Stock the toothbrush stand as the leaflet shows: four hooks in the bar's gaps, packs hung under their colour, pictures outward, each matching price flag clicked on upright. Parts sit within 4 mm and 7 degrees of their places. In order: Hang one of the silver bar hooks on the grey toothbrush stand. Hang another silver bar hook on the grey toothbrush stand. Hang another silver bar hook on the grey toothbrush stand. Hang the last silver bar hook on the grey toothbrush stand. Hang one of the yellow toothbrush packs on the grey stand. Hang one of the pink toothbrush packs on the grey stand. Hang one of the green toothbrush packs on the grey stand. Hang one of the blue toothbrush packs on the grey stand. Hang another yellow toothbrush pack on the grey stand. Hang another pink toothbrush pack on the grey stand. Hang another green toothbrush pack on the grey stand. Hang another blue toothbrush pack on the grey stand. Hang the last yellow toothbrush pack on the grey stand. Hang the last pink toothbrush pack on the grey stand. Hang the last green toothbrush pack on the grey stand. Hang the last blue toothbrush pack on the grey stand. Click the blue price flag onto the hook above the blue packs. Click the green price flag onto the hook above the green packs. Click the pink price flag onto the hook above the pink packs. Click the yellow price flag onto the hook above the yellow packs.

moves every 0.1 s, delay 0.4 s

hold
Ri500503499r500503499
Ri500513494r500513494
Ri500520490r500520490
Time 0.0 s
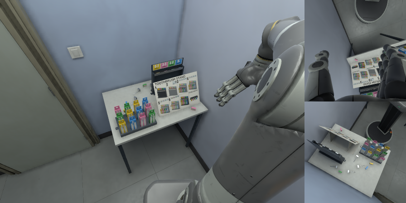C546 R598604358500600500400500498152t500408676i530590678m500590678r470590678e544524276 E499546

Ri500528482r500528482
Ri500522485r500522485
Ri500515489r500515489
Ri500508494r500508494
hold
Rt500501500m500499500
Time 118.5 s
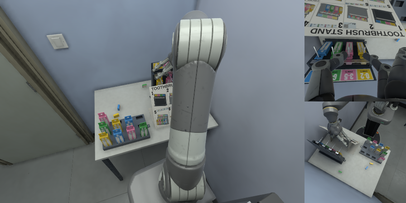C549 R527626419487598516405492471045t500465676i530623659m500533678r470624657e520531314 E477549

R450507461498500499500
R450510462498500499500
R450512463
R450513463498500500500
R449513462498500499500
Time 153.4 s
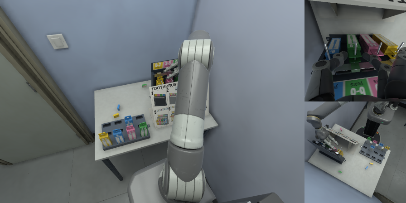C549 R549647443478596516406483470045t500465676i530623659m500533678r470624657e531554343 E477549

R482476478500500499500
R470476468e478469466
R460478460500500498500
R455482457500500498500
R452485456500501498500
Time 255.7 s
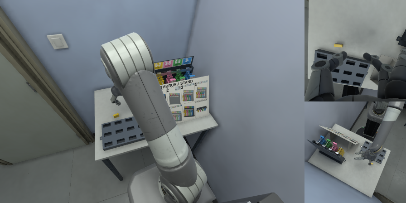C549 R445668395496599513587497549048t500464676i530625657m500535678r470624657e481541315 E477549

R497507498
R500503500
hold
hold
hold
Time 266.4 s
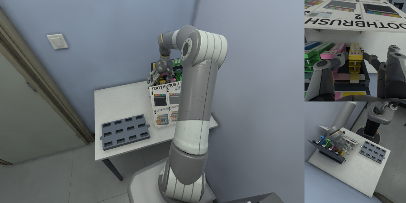C549 R515647424499600497404498472040t500468676i530603674m500531678r470595676e532545334 E477549

Ri500516488r500514489
Rr500511491
Ri500507494
Ri500504496
R500495498i500503497
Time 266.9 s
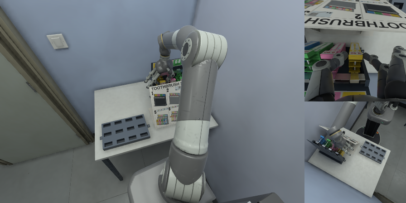C549 R514647424499600497404498472043t500466676i530614666m500532678r470615665e531545335 E477549

R501487496r500501499
R502480496
R504477497
R511473498501500500500
R521467498502500500500
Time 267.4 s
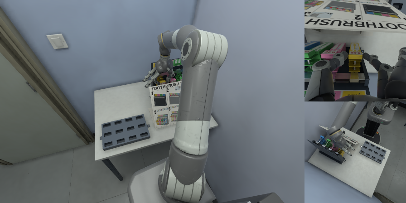C549 R515646423499600497404498472043t500466676i530624658m500532678r470624657e531545334 E477549

R531462498503500500500
R538460499504500501500
R540462500504500501500
R539464500504500500500
R532471501503500500500
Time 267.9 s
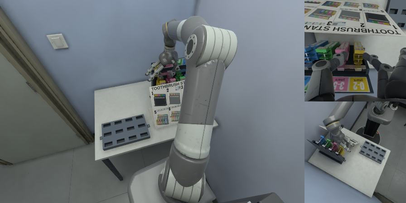C549 R521630422499600500404499472043t500466676i530625657m500532678r470625657e532540328 E477549

R524479501502500500500
R516487501
R508494500
R503498500
R501499500
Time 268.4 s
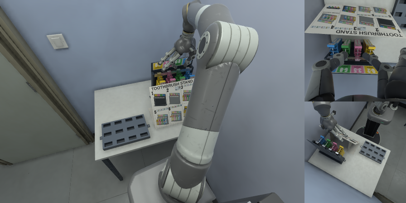C549 R541611422497600507404499472043t500466676i530625657m500532678r470625657e537535319 E477549

hold
hold
hold
hold
hold
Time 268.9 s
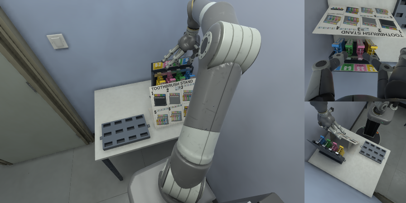C549 R545608422497600508404500472043t500466676i530625657m500532678r470625657e538535319 E477549

hold
hold
hold
hold
hold
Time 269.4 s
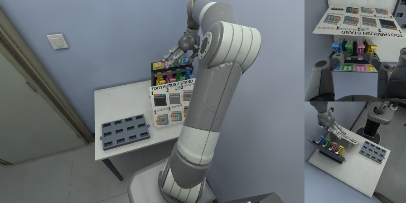C549 R545608422497600508404500472043t500466676i530625657m500532678r470625657e538535319 E477549

done
